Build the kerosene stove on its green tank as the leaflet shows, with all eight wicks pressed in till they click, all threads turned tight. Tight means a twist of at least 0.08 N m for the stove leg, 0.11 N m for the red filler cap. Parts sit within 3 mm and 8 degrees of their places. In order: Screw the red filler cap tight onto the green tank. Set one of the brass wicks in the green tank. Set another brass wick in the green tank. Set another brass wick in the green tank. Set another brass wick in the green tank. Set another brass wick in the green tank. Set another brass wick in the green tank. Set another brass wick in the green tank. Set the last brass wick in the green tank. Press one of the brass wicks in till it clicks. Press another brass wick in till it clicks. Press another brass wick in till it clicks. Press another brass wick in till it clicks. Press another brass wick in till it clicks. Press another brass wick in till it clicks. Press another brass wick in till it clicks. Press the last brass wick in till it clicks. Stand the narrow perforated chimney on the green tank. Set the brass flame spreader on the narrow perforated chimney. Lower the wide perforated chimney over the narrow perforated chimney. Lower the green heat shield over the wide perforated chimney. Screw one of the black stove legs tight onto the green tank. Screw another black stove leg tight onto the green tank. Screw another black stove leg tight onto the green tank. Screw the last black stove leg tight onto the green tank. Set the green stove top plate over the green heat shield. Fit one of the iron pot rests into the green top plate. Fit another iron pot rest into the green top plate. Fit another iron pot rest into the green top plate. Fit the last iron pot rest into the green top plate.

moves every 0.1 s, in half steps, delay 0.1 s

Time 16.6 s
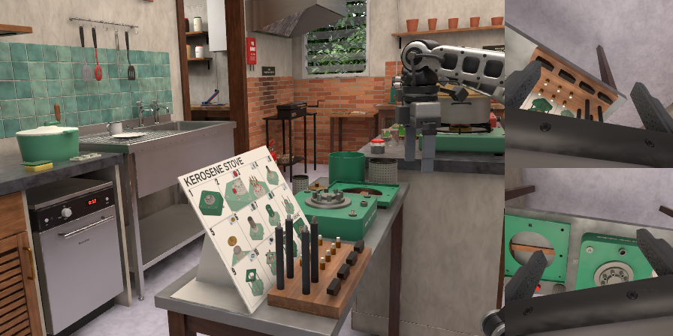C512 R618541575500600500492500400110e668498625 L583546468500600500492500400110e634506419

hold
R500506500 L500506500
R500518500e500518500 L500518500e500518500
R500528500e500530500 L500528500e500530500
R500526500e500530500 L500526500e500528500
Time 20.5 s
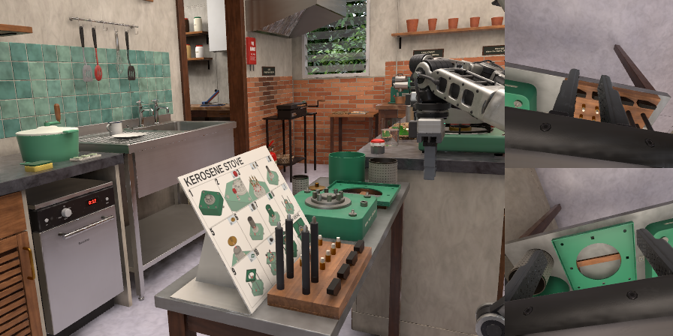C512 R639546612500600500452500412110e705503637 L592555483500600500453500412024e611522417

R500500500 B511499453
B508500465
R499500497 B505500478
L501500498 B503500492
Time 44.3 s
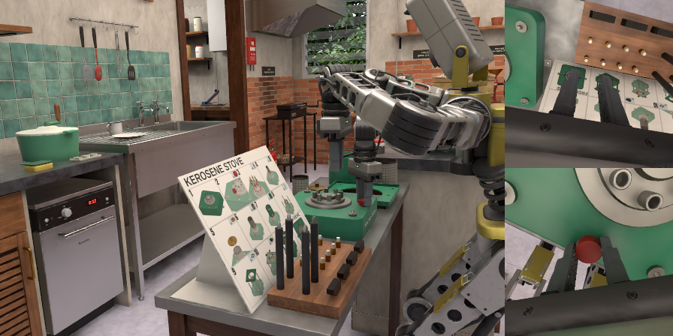C512 R579593560500600500470500595029e601506621 L549555507500600500456500410024e569523442

R498502499500610500500
R498502499500610500500
R498502499500610500500
R498502499500610500500
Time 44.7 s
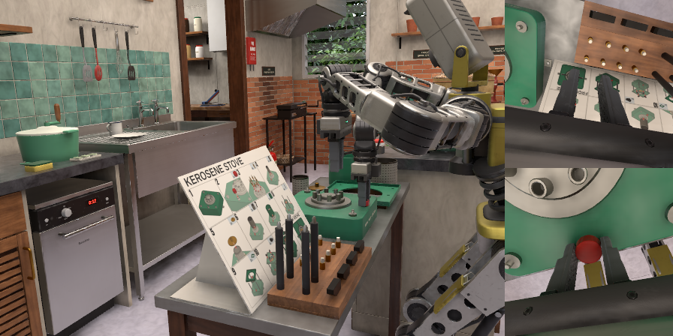C512 R579593560500600500560500580029e602501617 L549555507500600500456500410024e569522442

R500502500500610500500
R500502500500610500500
R500502500500602500500
R500502500500562500500
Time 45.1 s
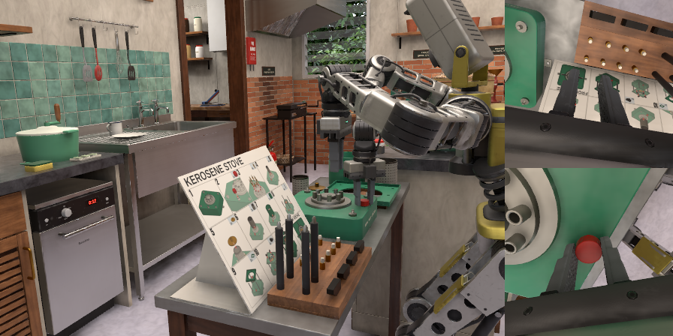C512 R579593560500600500600500509029e603495613 L549555507500600500456500410024e569523442

R500502500500522500500
hold
hold
R500500500500454500510
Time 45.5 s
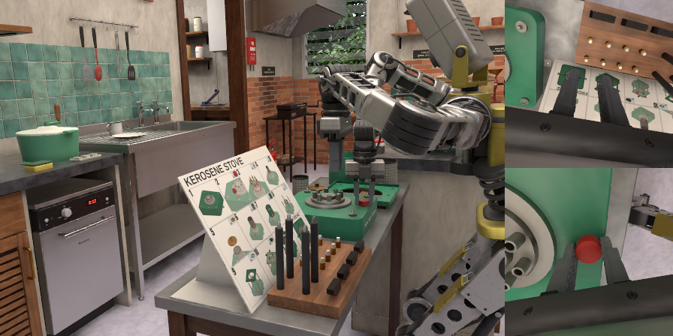C512 R579593560500600500598500481029e604493611 L549555507500600500456500410024e569523442

R500500500500410500500
R500502500500396500500
R499500502500394500500
R500500500500394500500
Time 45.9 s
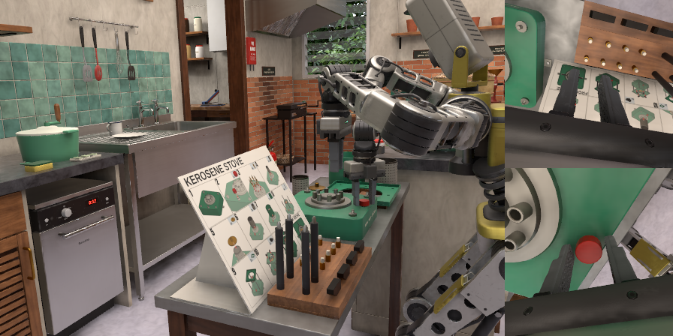C512 R579593560500600500597500524039e603497615 L549555507500600500456500410024e569523442

R500500500500396500500e495518513
R500500500500396500500
R498500499500396500500
R500500500500396500500
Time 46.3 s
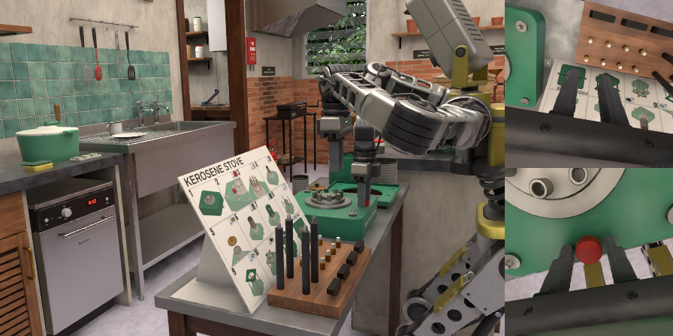C512 R579593560500600500542500591039e602502618 L549555507500600500456500410024e569522442

R500500500500396500500
R500500500500394500500
R500500500498394499500
R500500500498396499500
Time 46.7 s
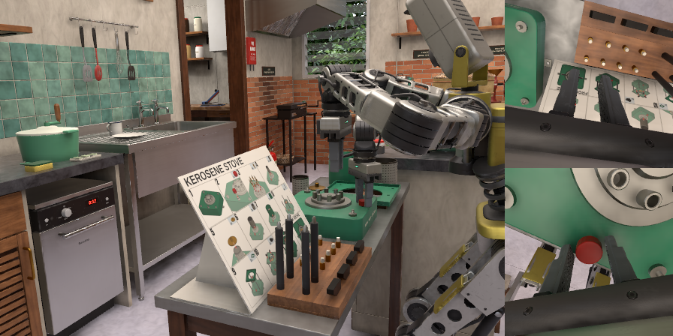C512 R579593560500600500464500593039e601507621 L549555507500600500456500410024e569522442

R500500500500396500500e499510504
R501500498500396500500
R500500500500396500500
R499500502500396500500
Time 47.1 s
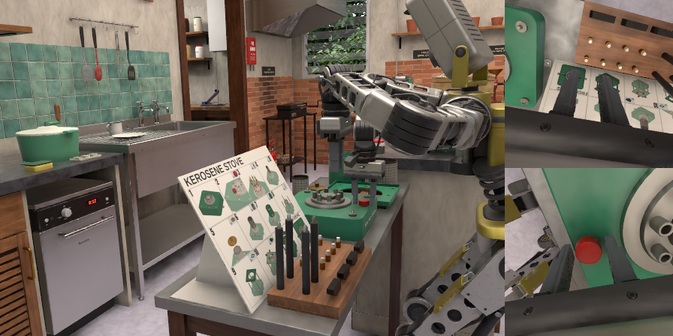C512 R579593560500600500408500539039e600510623 L549555507500600500456500410024e569522442

R500500500500396500500
R500500500500394500500
R500500500500394500500
R500500500500396500500e499506502
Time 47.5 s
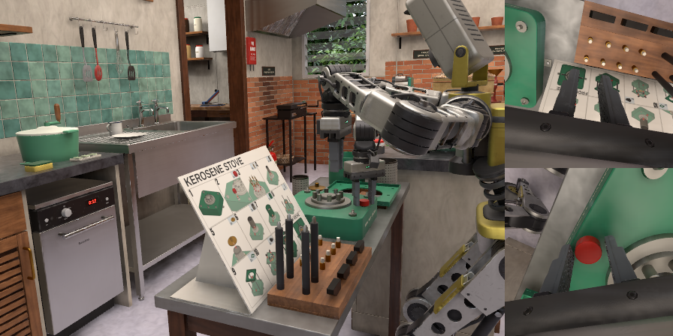C512 R579593560500600500404500471039e600514624 L549555507500600500456500410024e569522442

R500500500500396500500
R500500500500396500500
R500500500500396500500
R500500500500396500500
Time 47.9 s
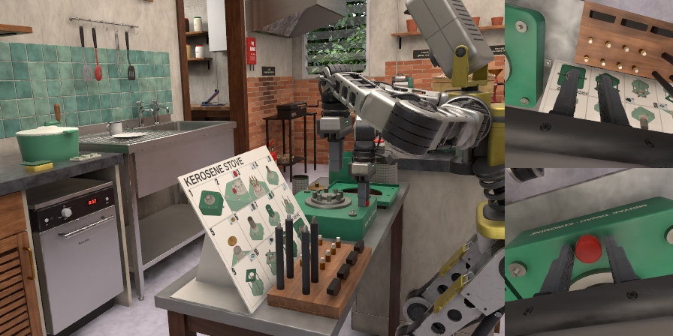C512 R579593560500600500454500411039e600516625 L549555507500600500456500410024e569522442

R500500500501394498500
R500500500500394500500
R500502500500410500461e500502500
R500502500500484500500
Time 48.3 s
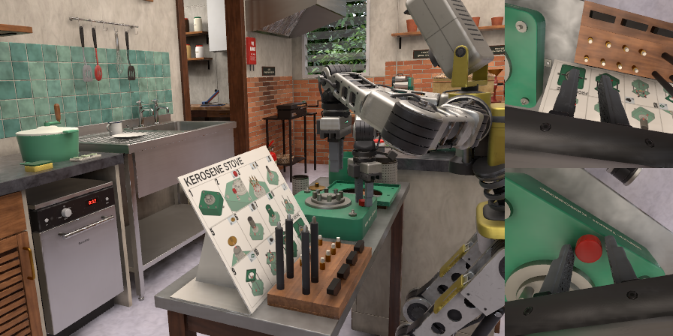C512 R579593560500600500541500409039e600518626 L549555507500600500456500410024e569522442

R500500500500562500500
R500500500500598500500
R500500500500604500500
R500500500500604500500e501488498
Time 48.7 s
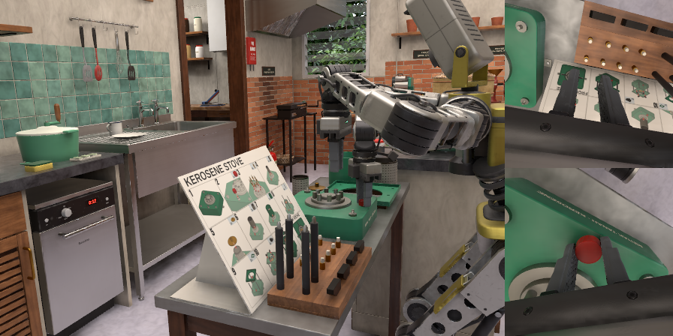C512 R579593560500600500517500401029e600517626 L549555507500600500456500410024e569522442

R500500500500606500500
R500500500500606500500
R501500498500604500500
R501500498500604500500e501484492
